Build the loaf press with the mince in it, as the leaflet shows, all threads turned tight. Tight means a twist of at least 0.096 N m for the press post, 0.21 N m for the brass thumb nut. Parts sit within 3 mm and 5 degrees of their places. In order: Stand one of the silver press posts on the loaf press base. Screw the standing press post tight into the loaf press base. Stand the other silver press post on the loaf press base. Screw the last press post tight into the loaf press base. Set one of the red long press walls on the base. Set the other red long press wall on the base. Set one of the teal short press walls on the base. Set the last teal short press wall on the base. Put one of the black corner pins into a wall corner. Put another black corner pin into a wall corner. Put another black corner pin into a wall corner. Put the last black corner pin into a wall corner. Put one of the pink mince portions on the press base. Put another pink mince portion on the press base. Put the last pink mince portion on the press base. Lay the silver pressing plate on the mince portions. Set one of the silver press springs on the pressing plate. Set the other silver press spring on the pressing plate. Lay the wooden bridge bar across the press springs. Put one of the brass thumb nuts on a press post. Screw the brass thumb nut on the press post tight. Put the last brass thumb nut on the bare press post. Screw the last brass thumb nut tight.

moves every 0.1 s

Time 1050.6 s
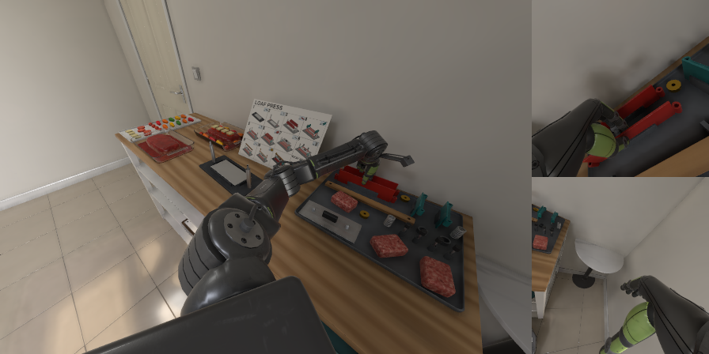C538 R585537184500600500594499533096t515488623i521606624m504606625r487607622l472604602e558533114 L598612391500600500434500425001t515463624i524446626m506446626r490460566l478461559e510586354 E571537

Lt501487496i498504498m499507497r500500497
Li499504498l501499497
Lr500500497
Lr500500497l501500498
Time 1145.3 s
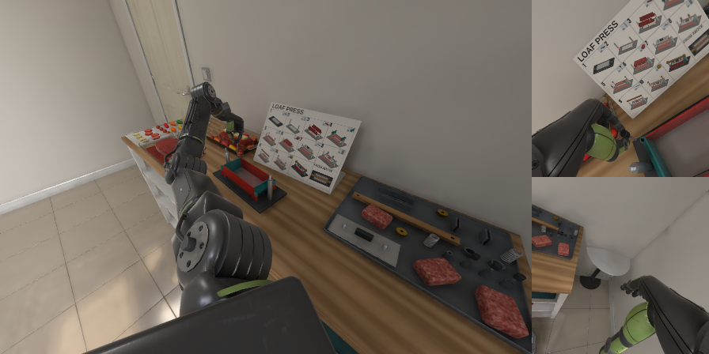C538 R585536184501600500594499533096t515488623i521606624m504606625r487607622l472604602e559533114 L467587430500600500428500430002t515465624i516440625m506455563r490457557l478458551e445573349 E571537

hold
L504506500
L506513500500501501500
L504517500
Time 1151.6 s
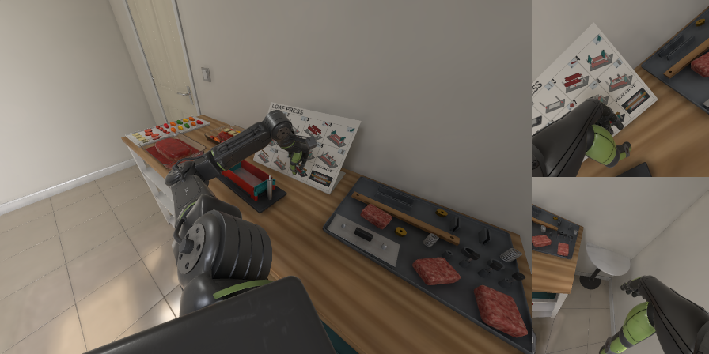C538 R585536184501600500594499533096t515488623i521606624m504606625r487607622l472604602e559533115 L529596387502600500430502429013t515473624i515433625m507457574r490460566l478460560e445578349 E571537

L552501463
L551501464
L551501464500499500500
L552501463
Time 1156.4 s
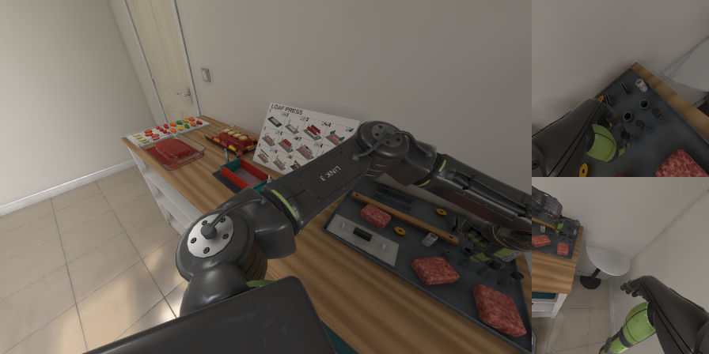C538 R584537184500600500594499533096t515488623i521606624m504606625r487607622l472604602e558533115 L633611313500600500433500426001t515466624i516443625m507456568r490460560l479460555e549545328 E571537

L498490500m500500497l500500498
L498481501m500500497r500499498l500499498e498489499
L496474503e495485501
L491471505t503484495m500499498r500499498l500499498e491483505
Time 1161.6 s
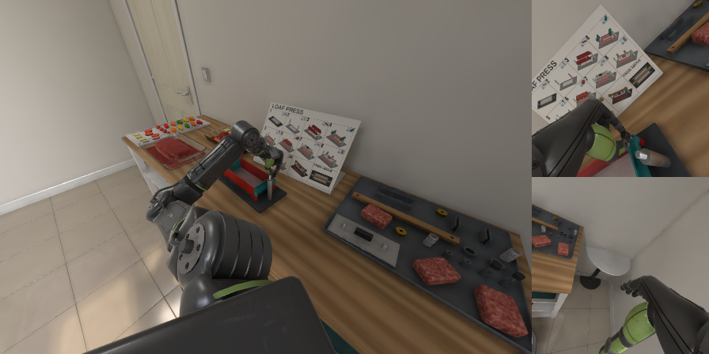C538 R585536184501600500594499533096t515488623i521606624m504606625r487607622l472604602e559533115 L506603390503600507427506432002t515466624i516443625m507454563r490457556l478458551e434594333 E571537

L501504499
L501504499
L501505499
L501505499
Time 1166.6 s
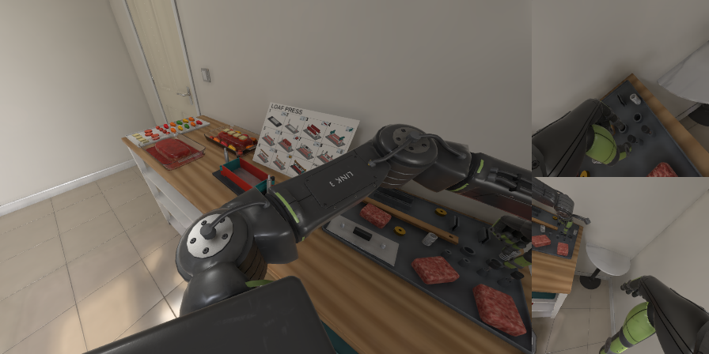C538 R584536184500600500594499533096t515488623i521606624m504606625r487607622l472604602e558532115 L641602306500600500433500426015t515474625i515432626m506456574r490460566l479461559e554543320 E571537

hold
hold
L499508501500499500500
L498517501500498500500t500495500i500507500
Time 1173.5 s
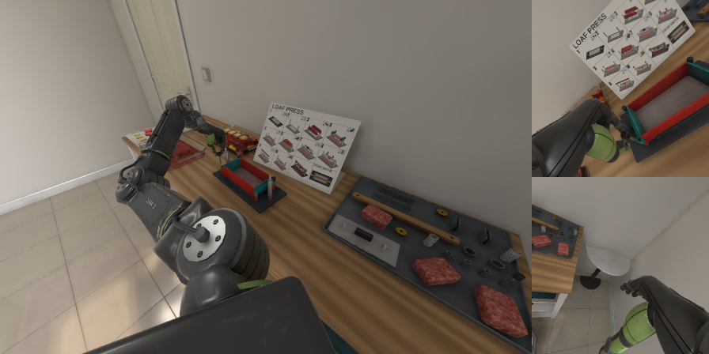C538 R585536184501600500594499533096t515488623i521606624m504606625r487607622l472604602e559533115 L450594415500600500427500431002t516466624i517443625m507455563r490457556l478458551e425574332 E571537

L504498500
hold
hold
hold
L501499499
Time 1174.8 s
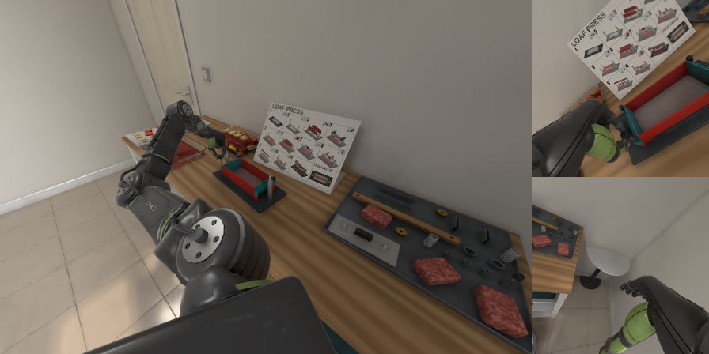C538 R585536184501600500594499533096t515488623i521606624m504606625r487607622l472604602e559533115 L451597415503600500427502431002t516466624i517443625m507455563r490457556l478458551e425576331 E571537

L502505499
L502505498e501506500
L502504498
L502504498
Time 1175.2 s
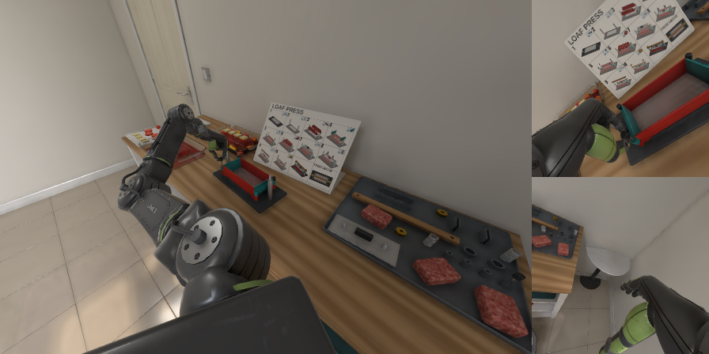C538 R585536184501600500594499533096t515488623i521606624m504606625r487607622l472604602e559533115 L451600414503600500427502431002t516466624i517443625m507455563r490457556l478458551e425578331 E571537

L502504498
L502503499
L501502500
L500501500
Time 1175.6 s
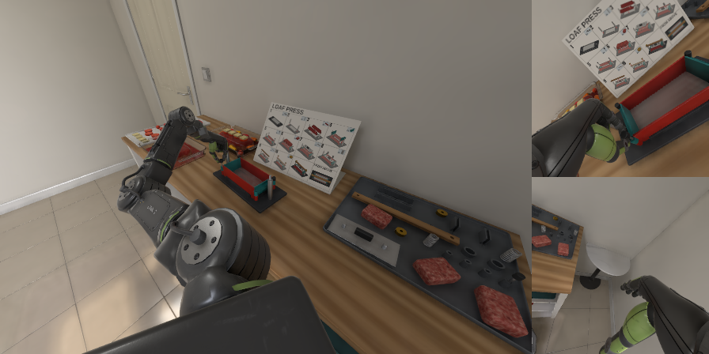C538 R585536184501600500594499533096t515488623i521606624m504606625r487607622l472604602e559533115 L451602414503600500427502431002t516466624i517443625m507455563r490457556l478458551e425579330 E571537

L500501500
L501502499
L501503499
L501503499
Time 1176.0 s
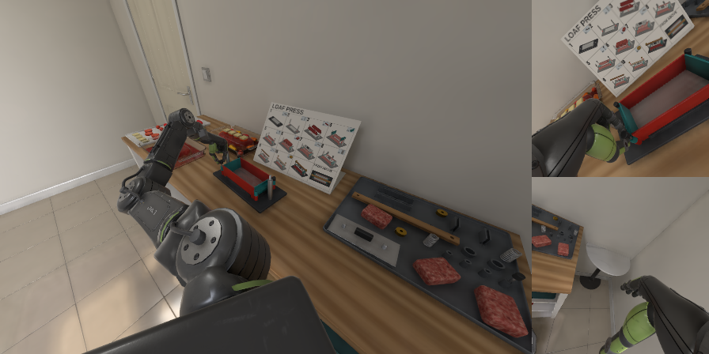C538 R585536184501600500594499533096t515488623i521606624m504606625r487607622l472604602e559533115 L451603414503600500427502431002t516466624i517443625m507455563r490457556l478458551e425580330 E571537

L502504499
L502504500
L501504500
L501505500
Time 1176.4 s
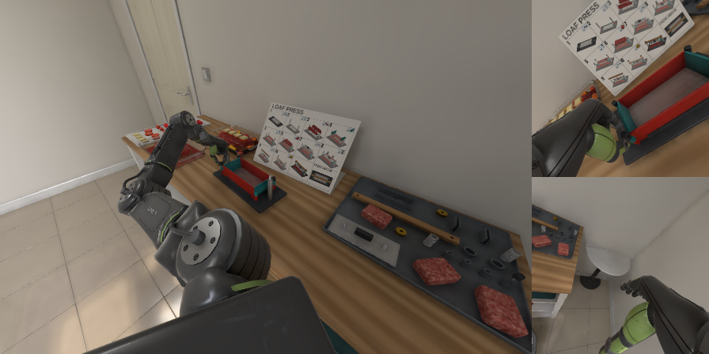C538 R585536184501600500594499533096t515488623i521606624m504606625r487607622l472604602e559533115 L451605414503600500427502431002t516466624i517443625m507455563r490457556l478458551e425581330 E571537

hold
hold
L501499499
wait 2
Lt503483495i502517494
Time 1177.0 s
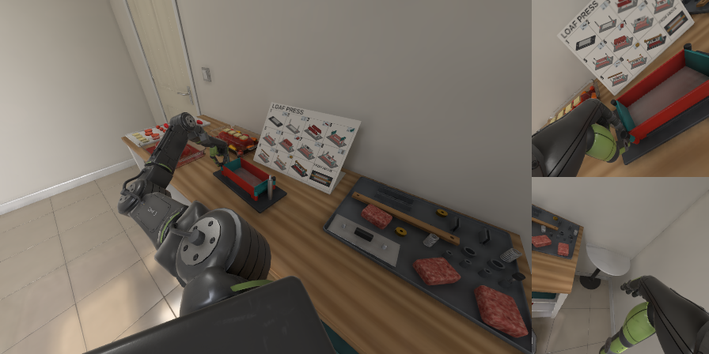C538 R585536184501600500594499533096t515488623i521606624m504606625r487607622l472604602e559533115 L451606414503600500427502431002t516466624i517443625m507455563r490457556l478458551e425581329 E571537

Lt502488496i501512496
Lt500497499i500504499
Lt500502500i501499500
Lt500503500i501497500
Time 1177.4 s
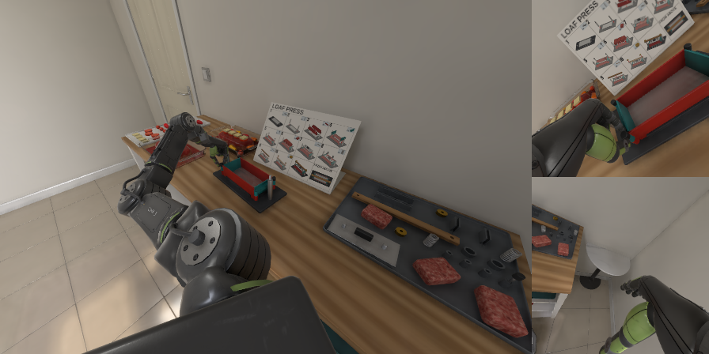C538 R585536184501600500594499533096t515488623i521606624m504606625r487607622l472604602e559533115 L451606414503600500427502431004t516468624i516442626m507455563r490457556l478458551e425581329 E571537

Lt500504500i500496500
hold
Lt500501500i499496500m500501503r500501502l500501502
Lt499500500m500500504r500501503l500501503
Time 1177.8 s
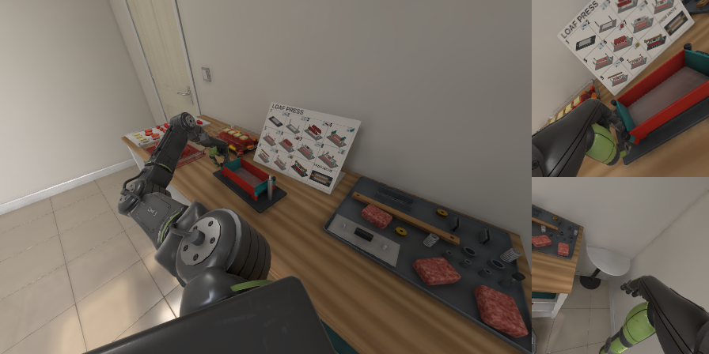C538 R585536184501600500594499533096t515488623i521606624m504606625r487607622l472604602e559533115 L451606414503600500427502431010t516471624i516437626m507456563r490458556l478459551e425581329 E571537

Li499498499m500503506r500502507l501502506
Lm500501507l500500504
L502496500t500503500i499497500m500500504r500501503l500500502
L502484500m500499504r500500502l500500502
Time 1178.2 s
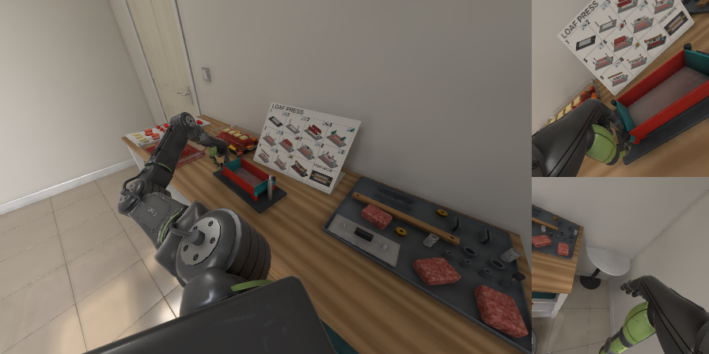C538 R585536184501600500594499533096t515488623i521606624m504606625r487607622l472604602e559533115 L451606414503600500427502431010t515471624i515435625m507457571r490460563l478460556e425581329 E571537

L505472498r500500502
L516469491
L530471484m500499502r500500502l501500501
L542478476500501500500r500500502l501500501
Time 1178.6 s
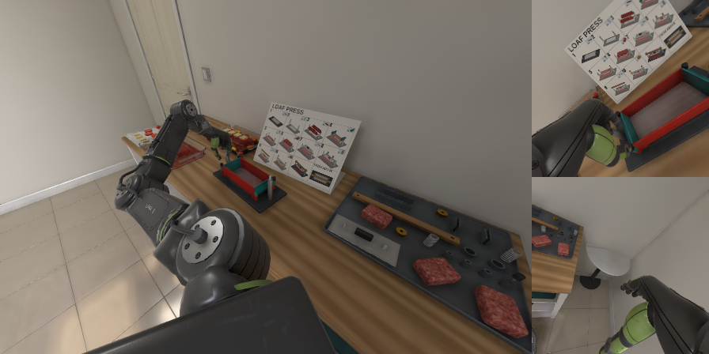C538 R585536184501600500594499533096t515488623i521606624m504606625r487607622l472604602e559533115 L457594411503600500427502431014t515474624i515433626m507457573r490460565l478460558e424577330 E571537

L551485471500502500500
L554490469l500501501e500505498
L555493469500501500500e503505502
L555496469500502500500
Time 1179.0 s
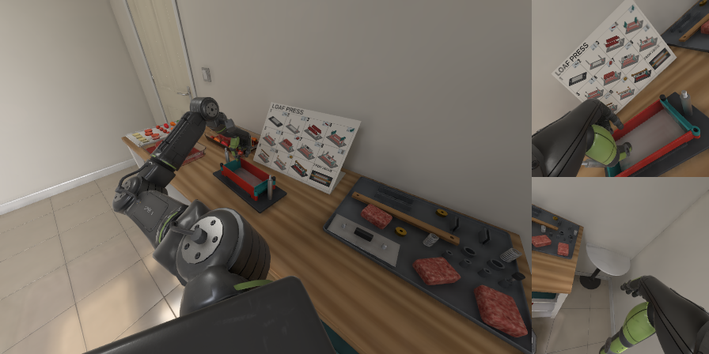C538 R585536184501600500594499533096t515488623i521606624m504606625r487607622l472604602e559533115 L479590398502600500426501433014t515474624i515433626m507456574r490460566l479461559e424579329 E571537

L556497468
L555498469500501499500
L556498469500501499500e512494516
L556499468499502500500e515493520
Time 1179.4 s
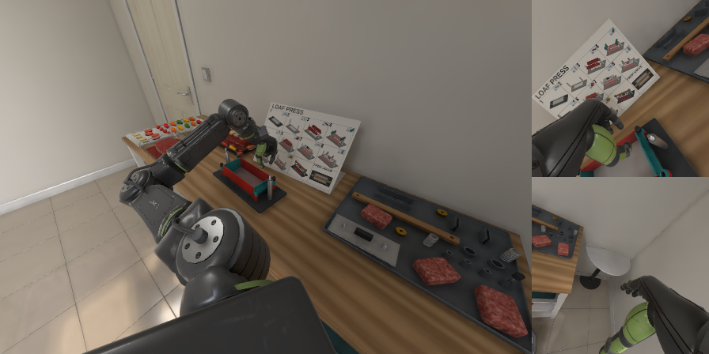C538 R585536184501600500594499533096t515488623i521606624m504606625r487607622l472604602e559533115 L502589385502600500425501434014t515474624i515433626m507456574r490460566l478461559e427576334 E571537

L556500468499502500500e518489523
L555501469e522486525
L556501468500501499500e527484527
L555501468500502499500e532482528
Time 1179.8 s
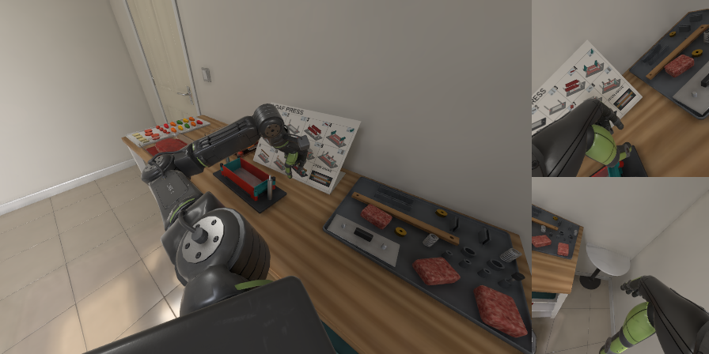C538 R585536184501600500594499533096t515488623i521606624m504606625r487607622l472604602e559533115 L526590371501600500423501436014t515474624i515433626m507456574r490460566l478461559e437571345 E571537

L555502468500502500500e541480530
L554502469500501500500e546478528
L555502468500501500500
L555502468500501499500
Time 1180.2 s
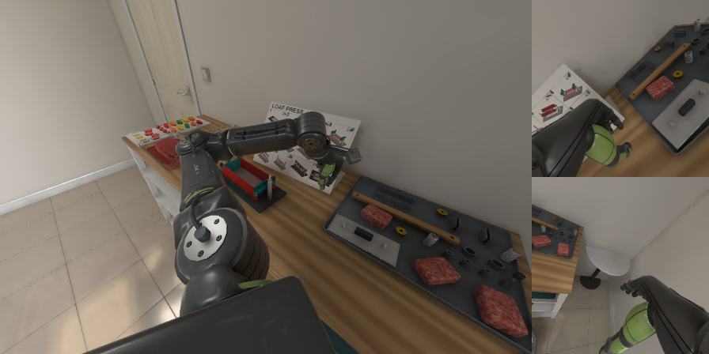C538 R585536184501600500594499533096t515488623i521606624m504606625r487607622l472604602e559533115 L549590357501600500422501438014t515474624i515433626m507456574r490460566l478461559e456561357 E571537

L554504469500501499500
L554503468500502500500
L554503468e563481506
L554503468500502499500e564483499
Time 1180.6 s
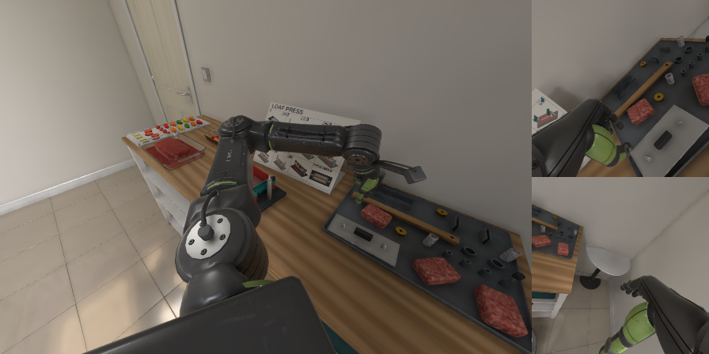C538 R585536184501600500594499533096t515488623i521606624m504606625r487607622l472604602e559533115 L569592346500600500421500439014t515474624i515433626m507456574r490460566l478461559e483553363 E571537

L553503468e563485493
L553504468500501500500
L553504468500501500500
L553504468500502500500
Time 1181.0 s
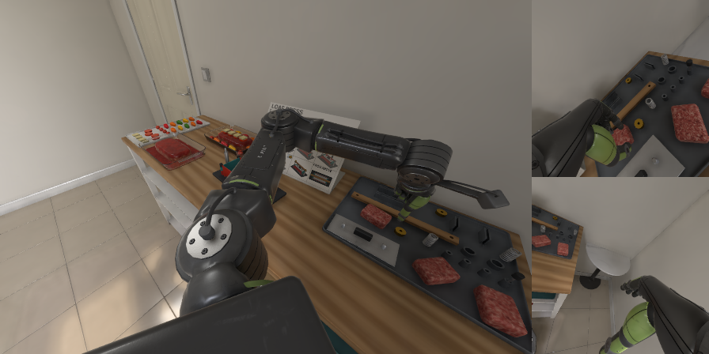C538 R585536184501600500594499533096t515488623i521606624m504606625r487607622l472604602e558533115 L595594331500600500420500441014t515474624i515433626m507456574r490460566l478461559e510548358 E571537

L552504469
L552504469500501499500e551498471
L552505469500502499500e550500466
L552505469e547502462
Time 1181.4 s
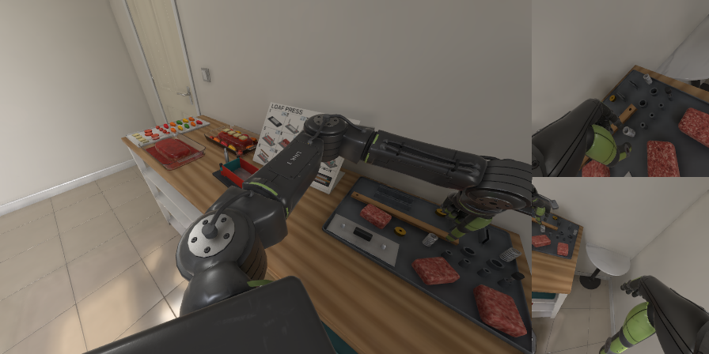C538 R585536184500600500594499533096t515488623i521606624m504606625r487607622l472604602e558533115 L618597317499600500418499442014t515474624i515433626m507456574r490460566l478461559e533547346 E571537

L552505470501501499500
L550505471501501499500
L547506472500502499500
L537507479
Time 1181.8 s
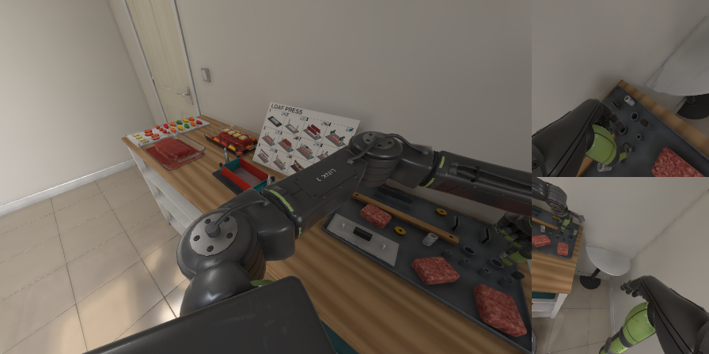C538 R584536184500600500594499533096t515488623i521606624m504606625r487607622l472604602e558533115 L641600304499600500417499444014t515474624i515433626m507456574r490460566l478461559e551550326 E571537

L526506486501501499500
L513503495
L503500500
hold
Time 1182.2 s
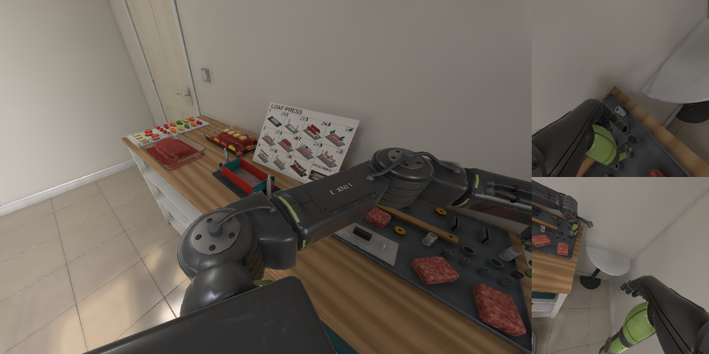C538 R584536184500600500594499533096t515488623i521606624m504606625r487607622l472604602e558532116 L648602300499600500417500445014t515474624i515433626m507456574r490460566l478461559e556553318 E571537

hold
hold
hold
L498499500
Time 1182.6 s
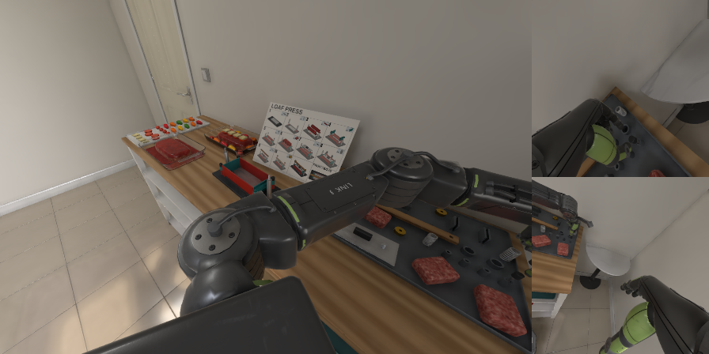C538 R584536184500600500594499533096t515488623i521606624m504606625r487607622l472604602e558533115 L648602300500600500417500445014t515474624i515433626m507456574r490460566l478461559e556553318 E571537

L496499501
hold
hold
hold
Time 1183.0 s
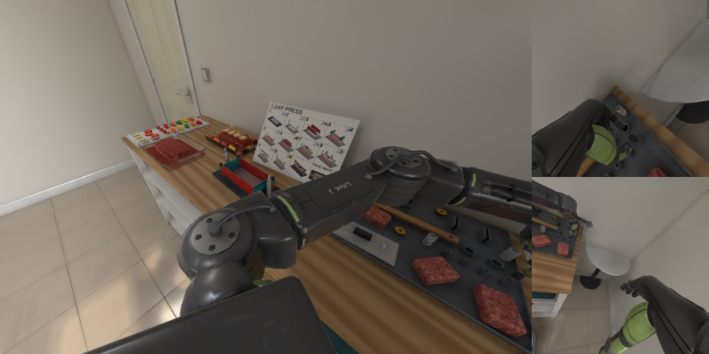C538 R584536184500600500594499533096t515488623i521606624m504606625r487607622l472604602e558533115 L647602300500600500417500445014t515474624i515433626m507456574r490460566l478461559e556552319 E571537

hold
L498508500
L498517500499500500500t500496500i500506500
L498520500e500508500
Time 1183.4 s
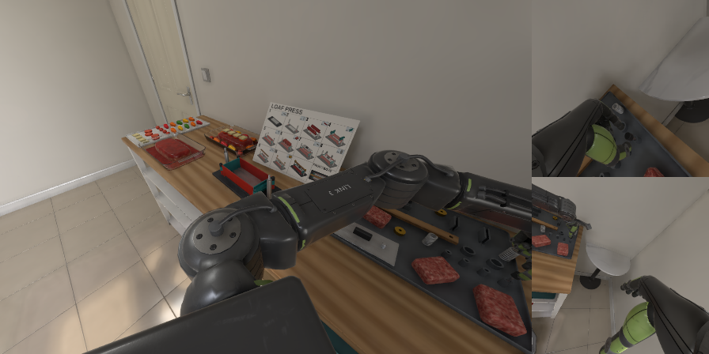C538 R584536184500600500594499533096t515488623i521606624m504606625r487607622l472604602e558533115 L647606300500600500417500445013t515473624i515434626m507456574r490460566l478461559e556555319 E571537

L499516501t500496500i501507500
L499509500t500496500i501507500
Li501506500
Lt500496500i501507499
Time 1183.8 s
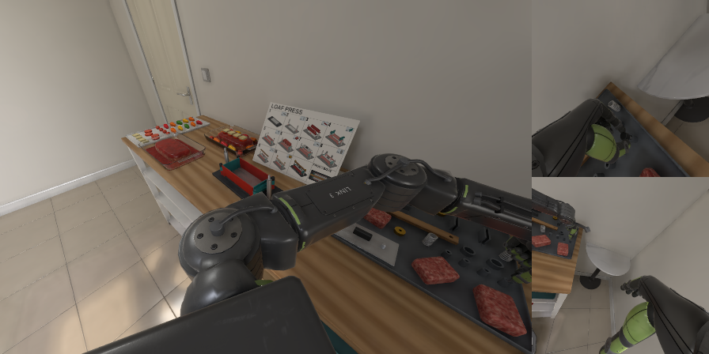C538 R584536184500600500594499533096t515488623i521606624m504606625r487607622l472604602e558533115 L647610300500600500417500445005t515469624i516442626m507456574r490460566l478461559e556556319 E571537

Lt500497499
L498499501t501491497i502511496m500500497r500500498l501499498
Lt502485495i503517493r500500497
L498497500t502484494i503518492m500500497l501500497
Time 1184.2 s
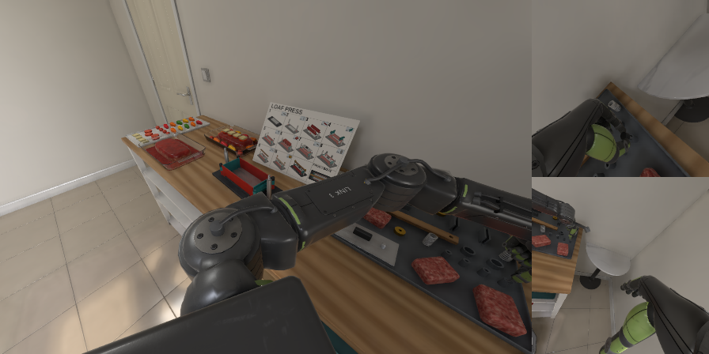C538 R584536184500600500594500533096t515488623i521606624m504606625r487607622l472604602e558533115 L647610300500600500417500445003t515467624i517443626m507456572r490460564l479460558e556556319 E571537

L498490500t501483495i502518493m500500497r500500497l500500498
L498480500i502518493m500500497r500500497l500500498
L496473503m500500497r500500497l500500498
L491470506t502483494m500500497r500500497l501499498
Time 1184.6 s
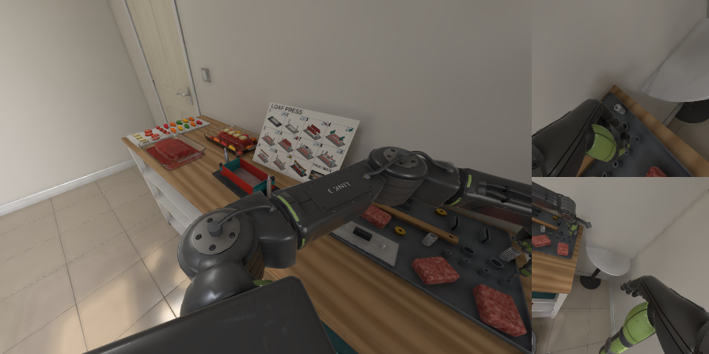C538 R584536184500600500594499533096t515488623i521606624m504606625r487607622l472604602e558533115 L647604300500600500417500445003t515467624i516444626m507456569r490460561l479460555e555553320 E571537

L479474514
L467480523t503483494m500500497r500499497l500499498e474485537
L456486531499501500500e466486545
L451490534m500500497l500500498
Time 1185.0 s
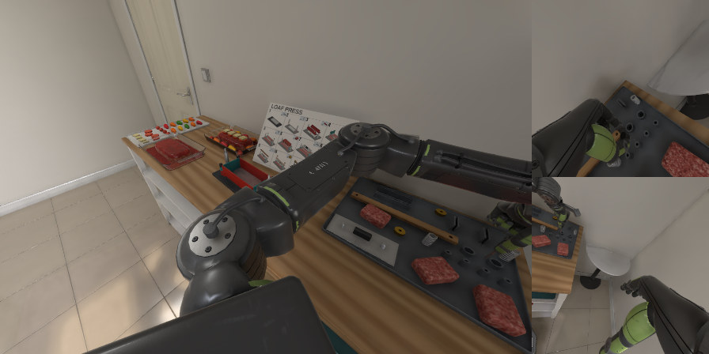C538 R584536184500600500594499533096t515488623i521606624m504606625r487607622l472604602e558533115 L632595311500600500416500445002t515467624i516443626m507456565r490459558l479459553e545547334 E571537

L449493535500501500500r499499498l500499498
L449493535500501500500
L449495535500501501500
L449496535500501501500m500499499r500498499
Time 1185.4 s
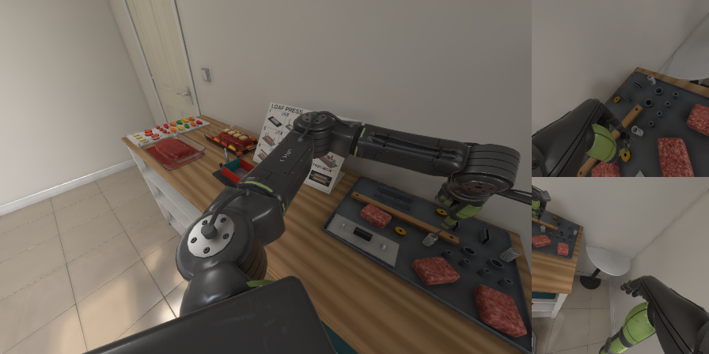C538 R585536184500600500594499533096t515488623i521606624m504606625r487607622l472604602e558533115 L610592325501600500416501447003t515467624i516443626m507456564r490458556l478458551e525547351 E571537

L449496535500502501500e445501527
L449496535
L449497535499501501500
L450498534499501501500
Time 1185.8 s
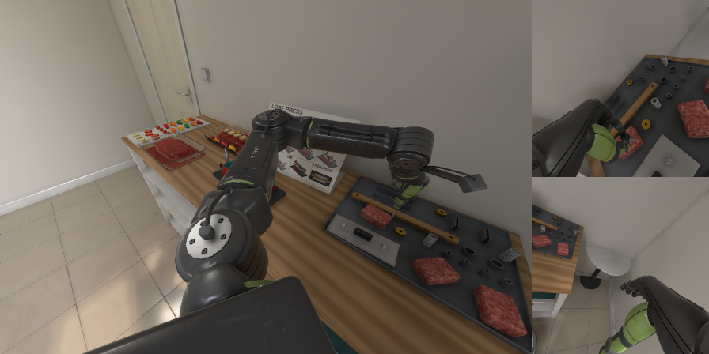C538 R585536184500600500594499533096t515488623i521606624m504606625r487607622l472604602e558533115 L589591340500600499414500448003t515467624i516443626m507455563r490457556l478458551e501549361 E571537

L449498534
L449498534500501500500
L451498533
L454498532500501501500
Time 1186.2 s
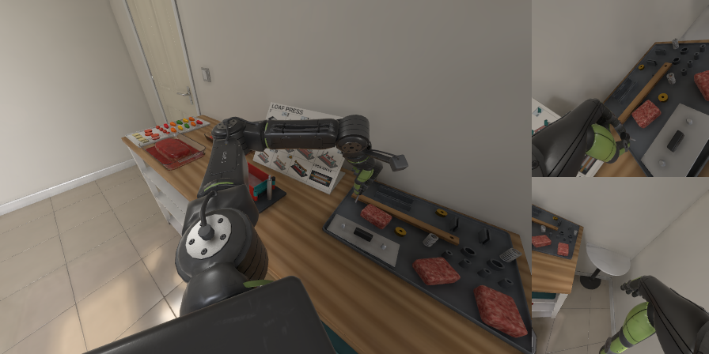C538 R585536184500600500594499533096t515488623i521606624m504606625r487607622l472604602e559533115 L568591355501600499414500449003t515467624i516443626m507455563r490457556l478458551e475555362 E571537

L462498526
L472499519500501501500
L486499509
hold
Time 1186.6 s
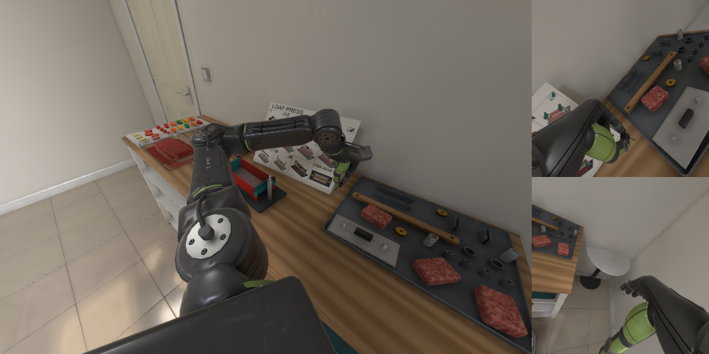C538 R585536184501600500594499533096t515488623i521606624m504606625r487607622l472604602e559533115 L558591361500600499413500451003t515467624i516443626m507455563r490457556l478458551e462559359 E571537

L500499500
hold
B500500501
B497499510
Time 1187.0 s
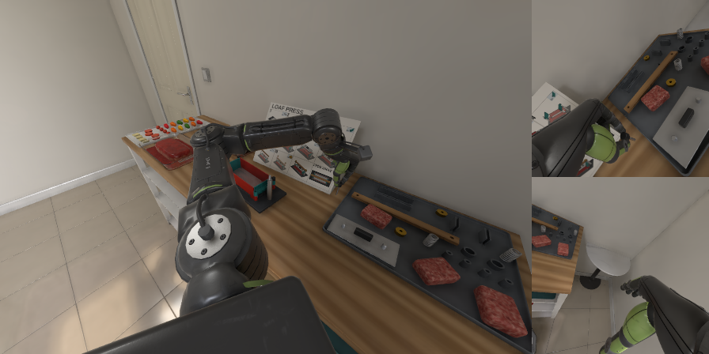C538 R585536184501600500594499533096t515488623i521606624m504606625r487607622l472604602e558533115 L558591362500600499413499451003t515467624i516443626m507455563r490457556l478458551e462559359 E571537

B492496527
L499499499 B486493545
B483491556
B482491560
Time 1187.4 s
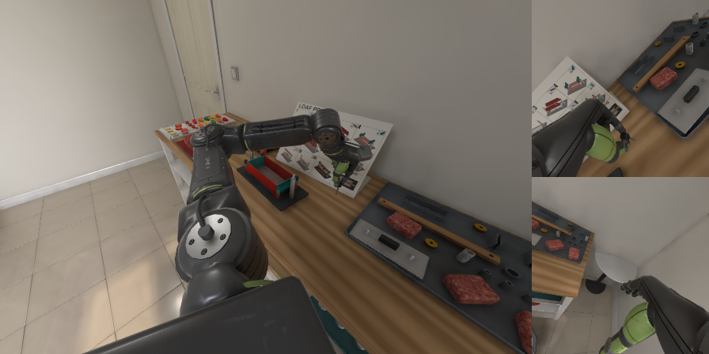C538 R584536184501600500594499533096t515488623i521606624m504606625r487607622l472604602e557533114 L558591361500600499413499450003t515467624i516443626m507455563r490457556l478458551e466559361 E571537

B483491557
B486493546
B492496528
hold
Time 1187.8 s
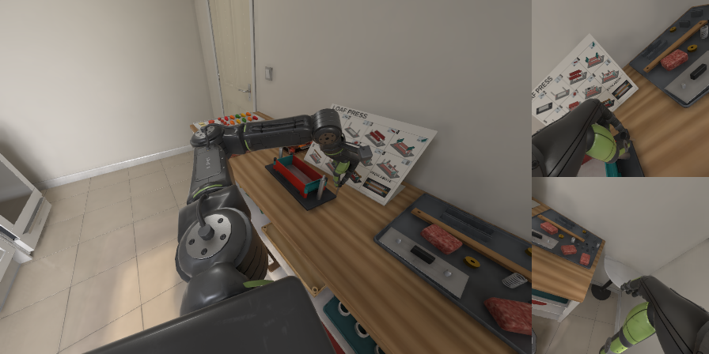C538 R585536184501600500594499533096t515488623i521606624m504606625r487607622l472604602e560533115 L558590362500600499413500451003t515467624i516443626m507455563r490457556l478458551e463559360 E571537

hold
hold
hold
hold
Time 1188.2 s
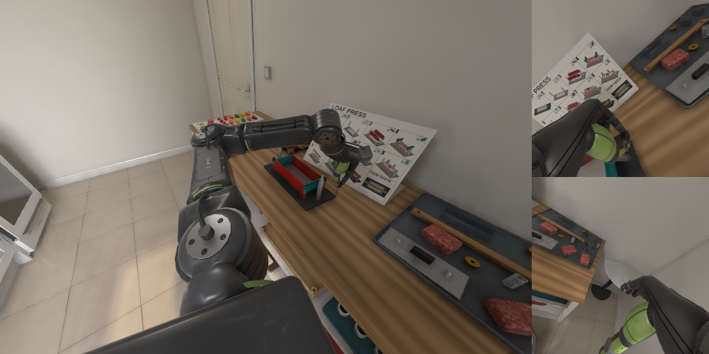C538 R585536184500600500594500533096t515488623i521606624m504606625r487607622l472604602e558533114 L558591362500600499413499451003t515467624i516443626m507455563r490457556l478458551e462559359 E571537

L496486501
L491476505
L477477515
L463487524500501500500
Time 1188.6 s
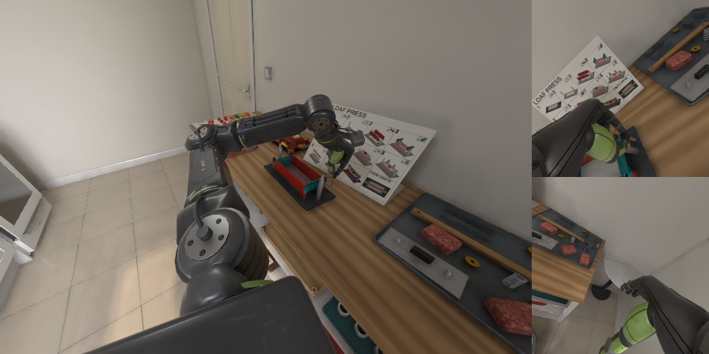C538 R585536184500600500594499533096t515488623i521606624m504606625r487607622l472604602e558533115 L551583366500600500413500451003t515467624i516443626m507455563r490457556l478458551e459559358 E571537

L456501529500502500500
L457514528
L470523520e471512484
L485526509e482509489
